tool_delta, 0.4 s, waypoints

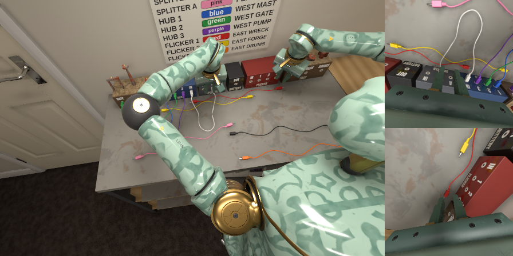R 319 599 576, 1 98 19, -75 -12 65, 22. L 17 588 526, -2 99 17, -99 0 -12, 22. Base. Camera 692, -8 86 51, 100 9 0

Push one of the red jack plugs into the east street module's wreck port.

R490494518502498553500 L500500500 B500500500
